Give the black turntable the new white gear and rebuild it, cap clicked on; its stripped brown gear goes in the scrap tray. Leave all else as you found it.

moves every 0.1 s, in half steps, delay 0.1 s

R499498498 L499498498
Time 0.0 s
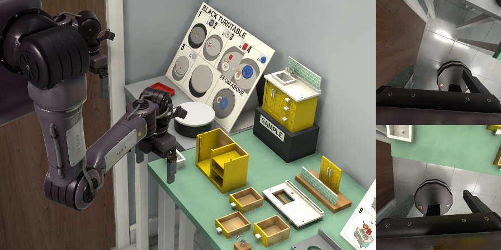C534 R487765583500600500572500430110e447709501 L434754668500600500571500430110e384703597

L501496497
L504494499501498497500
L513488501501494494500
L521480502500490493500
L529472504500488490500e514498495
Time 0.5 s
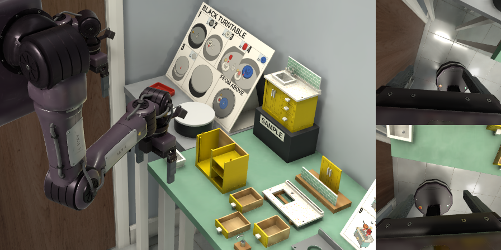C534 R487765583500600500572500430110e447709501 L435753668502600500573499432110e384703597

R501500497 L533466506500486486500e515498490
L538460506500482483500e520496491
L542452508501478480500e524494493
L542448508500476478500e526492489
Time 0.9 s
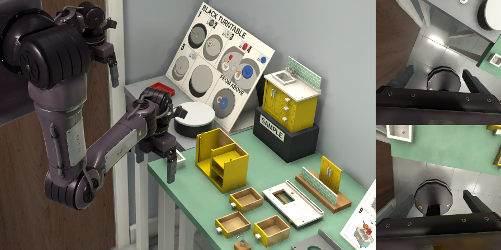C534 R487765583500600500572500430110e447709501 L444745670514599501581489442110e390703594

L537446508502484479500e526492492
L527454508515528487500e516494499
L516464509530572501500
L511468509537592508500
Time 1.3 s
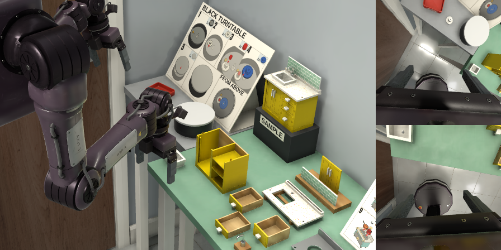C534 R487765582500600500572500430110e447709501 L451734673526596505574484434110e393701593

L502480503532588512500
L482508488520570518500e478506508
L462532473507554524500e467512501
L455538466500544524500e467512498
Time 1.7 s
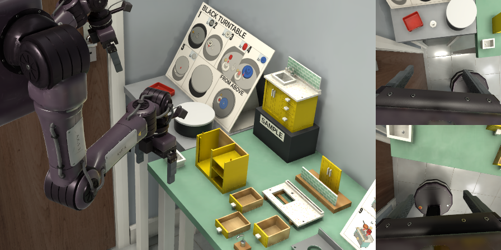C534 R487765583500600500572500430110e447709501 L450734672520598510523505403110e388703594

L457534466498540521500e470510499
L463530467495536518500e474508501
L468526471494532516500e478506503
L473520475495526513500e482504502
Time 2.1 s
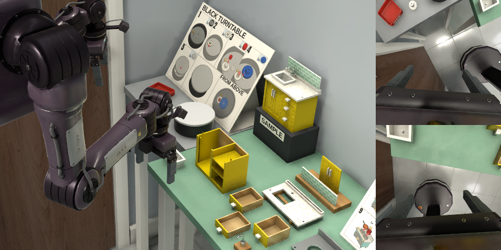C534 R487765582500600500572500430110e447709501 L441740666508600504496505400110e383705593

L478514479496520508500e488502501
L486510483496514505500
L493504490498508504500
L497500495
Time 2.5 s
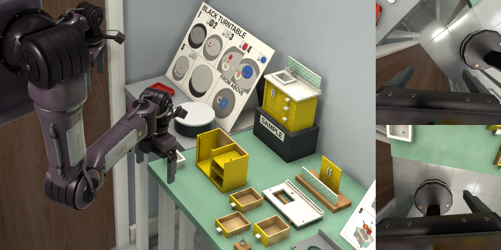C534 R487765583500600500572500430110e447709501 L437744662501600500479500402110e380706592

L499498498
hold
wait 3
L499496496
hold
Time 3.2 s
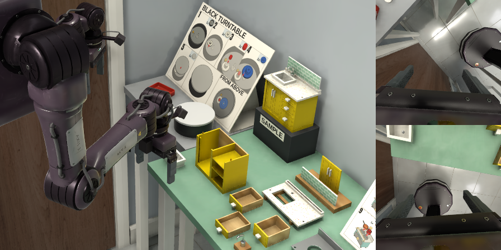C534 R487765583500600500572500430110e447709501 L437744662500600500478500402110e380706592

L498498497
hold
hold
R497498499500502500460
R492492506503516501460
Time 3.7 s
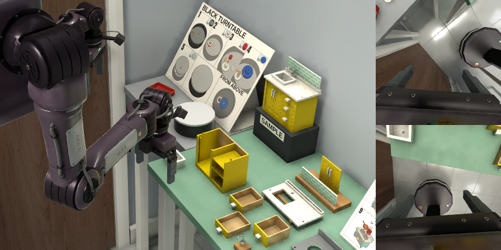C534 R487765583500600500572500430110e447709501 L436744661500600500478500402110e380706592

R485488513508530502460
R481486515508536502500
R481486515508536502460
R481486515508536502460
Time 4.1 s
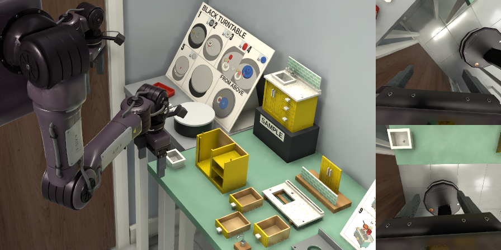C534 R484762586499600505554504416076e446709501 L436744661500600500478500402110e380706592

R481486515508536502460
R483486514508536502464
R483486514508536502500
R483486514507536500500
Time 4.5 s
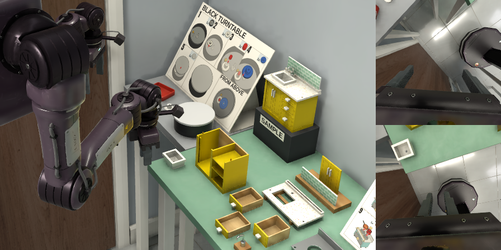C534 R480760589500599511529511405019e444709500 L436744661500600500478500402110e380706592

R481486515507536500500
R483486514508536502500
R484486516508538502500
R481486515508536502500
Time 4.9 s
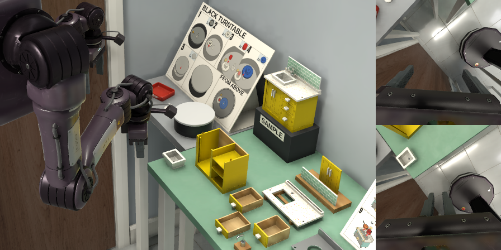C534 R475756594504598517497517401018e445709500 L436744661500600500478500402110e380706592

R483486514508536502500
R483486514508536502500
R483486514508536502500
R484484516512530499500
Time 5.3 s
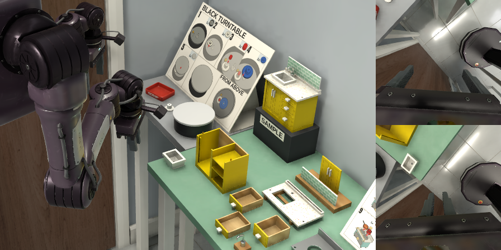C534 R472754598508597521470523407018e447709500 L436744661500600500478500402110e380706592

R485484517517524496500
R484484519526514492500
R485484520533504487500
R485480520535500483500
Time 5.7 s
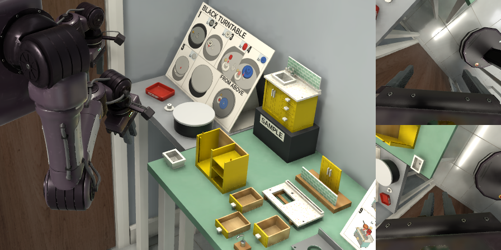C534 R469751602515593534461538416018e446709498 L436744661500600500478500402110e380706592

R485480520535500483500e471498462
R485480520535500483500 L501498497
R485480520535498483500
R483480521535498483500
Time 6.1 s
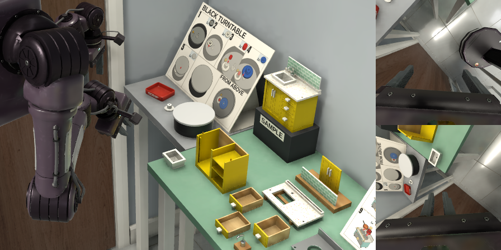C534 R466746607526578557467563429018e440709489 L436744661500600500478500402110e380706592

R482480520536500485500
R484478519534500486500
R484478519535500483500
R484478519535500483500
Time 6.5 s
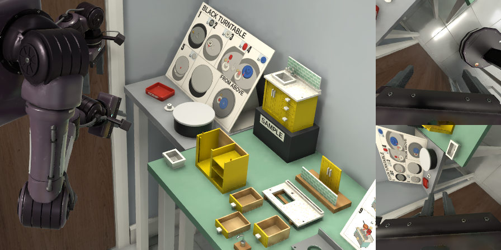C534 R462742612534557575476582448018e437708483 L436744661500600500478500402110e380706592

R482476517535500483500
R484476516535500483500
R484476516536500485500
R482476517536500485500e506504513
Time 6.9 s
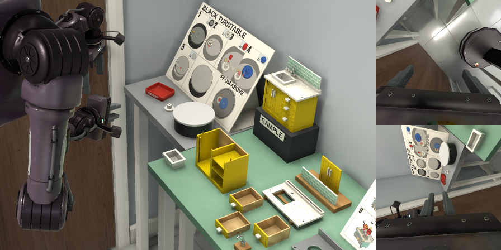C534 R458737617540527587488596475018e437707481 L436744661500600500478500402110e380706592

R483478514531500486500e505504518
R490484507520500491500
hold
hold
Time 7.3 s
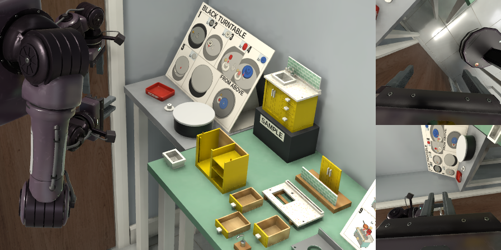C534 R456734619541511590495599490018e437708483 L436744661500600500478500402110e380706592

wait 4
R499498496
hold
hold
hold
B502502498
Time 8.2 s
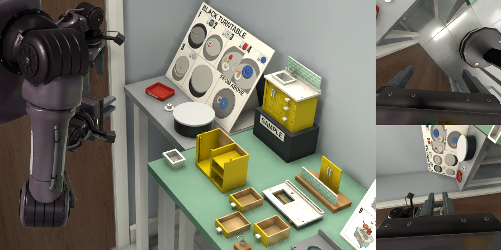C534 R456733619541511590495599490018e437708483 L436744661500600500478500402110e380706592

B506509491
B513519480
B520528470
B527536462
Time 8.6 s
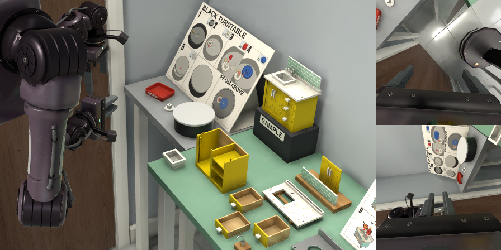C534 R458733620544510589495599491018e435708487 L440743663500600500475500403110e381706598

B532542456
B535547450
B537549446
B539550445
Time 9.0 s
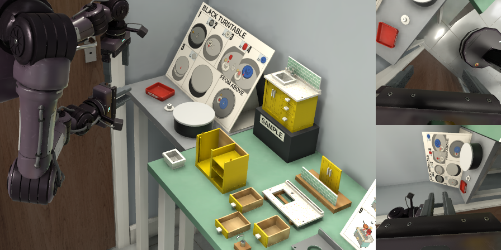C534 R467734635556511582494599491018e427708504 L455744680500600500462500407110e388706621

B538550446
B536547449
B533543453
B528538460
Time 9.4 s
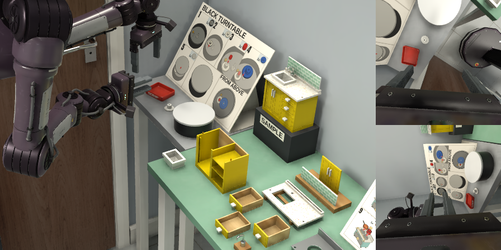C534 R483734650570511571492599492018e419708530 L479744696500600500446500416110e404706653

B522531467
B516522476
B509512487
R498498492
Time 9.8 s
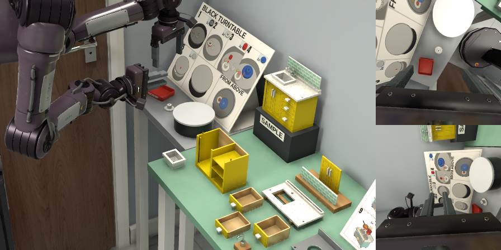C534 R492734656576511564491599493018e417708540 L493744703500600500439500421110e412706664

hold
hold
hold
hold
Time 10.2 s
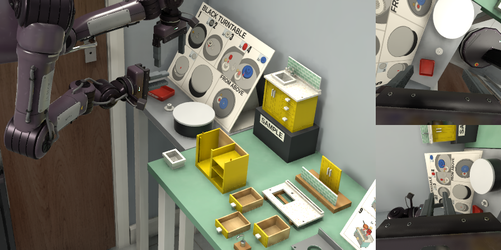C534 R492733655576511564492599494018e417708541 L492744702500600500438500421110e412706664

hold
hold
hold
hold
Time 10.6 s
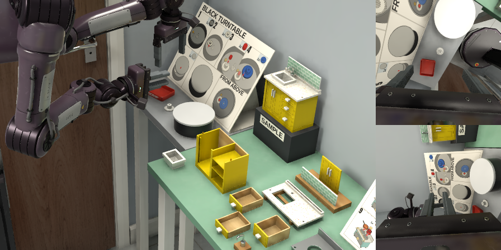C534 R492734656576511564491599493018e417708541 L493744703500600500438500421110e412706664

hold
R499502497 L499500497
R500510500e502512501 L500510500e503510502
R500524500e502528501 L498526499e503526502
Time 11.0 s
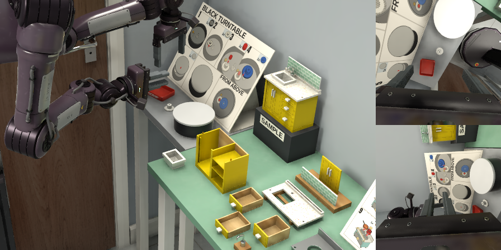C534 R492734655576511564492599493018e417708541 L493744702500600500438500421110e412706664

R499538497e502540501 L498538499e502538501
R499548497e501542503 L499548497e502542501
R498550496e502542504 L499550497e502542501
R497542498e501542503 L497542498e502540501
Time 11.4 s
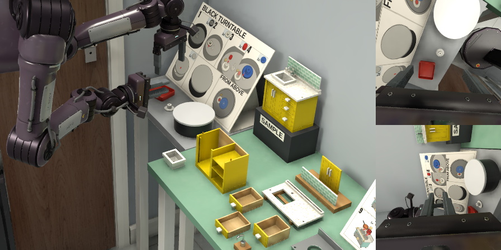C534 R492744656576511564491599493018e417718541 L493754702500600500438500421110e412716664

R498540499e501540503 L497538498e502540501
R498538499e502540501 L499536497e503538502
R499536497e502540501 L499536497e503538502
R499536497e502540501 L498536499e503538502
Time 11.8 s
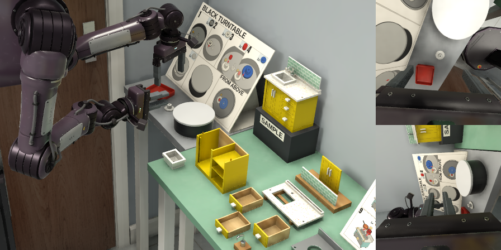C534 R492752656576511564492599493018e417724541 L493762702500600500438500421110e412722664

R499536497e502540501 L498536499e503538502
R498530499e503540499 L499530497e503538502
R498516499e501532498 L499516497e506530501
hold
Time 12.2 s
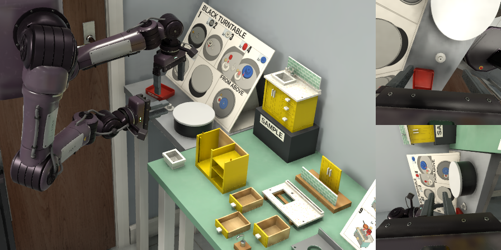C534 R492760656576511564492599493018e418735541 L493771702500600500438500421110e412733664

hold
R498500496
hold
hold
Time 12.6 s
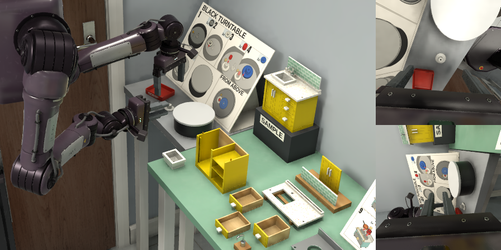C534 R492760656576511564492599493018e417735541 L493771703500600500438500421110e412733664

R505522503
R512544507
R518556513500498500500
R521562515
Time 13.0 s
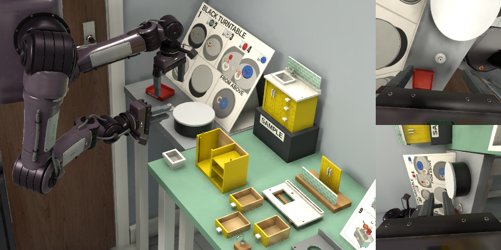C534 R493765657576511564492599493018e418735543 L493771702500600500438500421110e412733664

R522552518
R520532517
R513512510
hold
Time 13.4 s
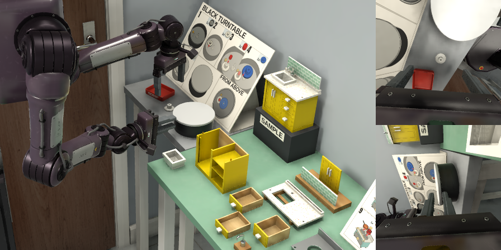C534 R499776661576511565492599493018e422736551 L493771703500600500438500421110e412733664

hold
R498500496
R499500497
R503500502
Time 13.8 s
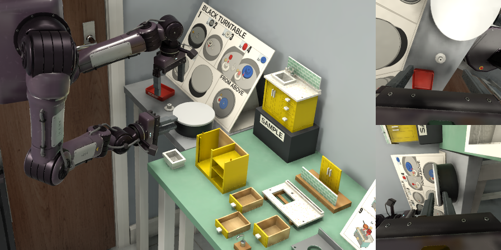C534 R499777661576511565492599493018e423736552 L493771703500600500438500421110e412733664

R510498506
R511498509
R509498508
R505490503
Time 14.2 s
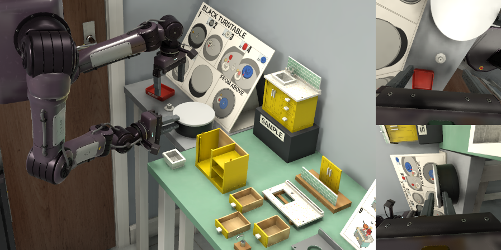C534 R501777663575511565492599493018e424736554 L493771703500600500438500421110e412733664

R501484498
R499482497
R499484497
R499490497
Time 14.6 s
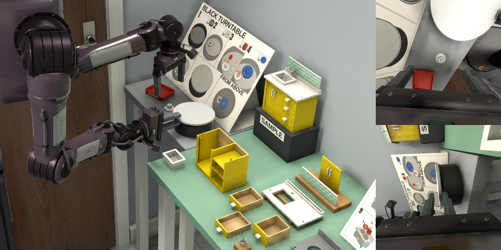C534 R502774663576511565491599493018e424736553 L493771703500600500438500421110e412733664

hold
hold
R503498502
R509500508
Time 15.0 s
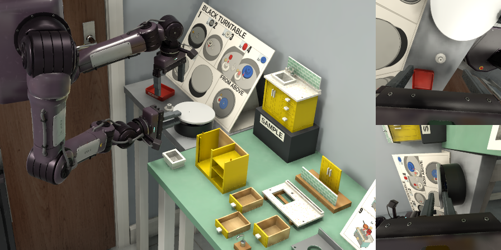C534 R502773664575511565492599493018e424736553 L493771703500600500438500421110e412733664

R515500511
R513500510
R507500504e516500505
Re513500501
